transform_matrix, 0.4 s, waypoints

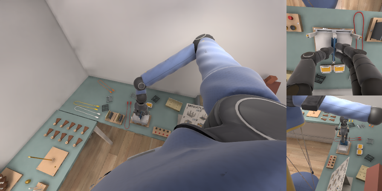R 506 -230 108, 3 3 -100, 72 69 4, 2, tips 0 -13 176, 15 11 178, -15 12 178. Base. Camera 122 -44 937, 53 -29 -79, -49 -87 0
matrix: -0.691 0.723 0.031 0.506 0.723 0.690 0.027 -0.230 -0.002 0.041 -0.999 0.108; gripper: 0.002; thumb: 0.000 -0.013 0.176; index: 0.015 0.011 0.178; middle: -0.015 0.012 0.178
base: 0.000 0.000 0.000

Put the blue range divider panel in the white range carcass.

matrix: -0.690 0.723 0.031 0.506 0.723 0.690 0.027 -0.231 -0.002 0.041 -0.999 0.109; gripper: 0.010; thumb: 0.000 -0.016 0.176; index: 0.015 0.015 0.178; middle: -0.015 0.016 0.178
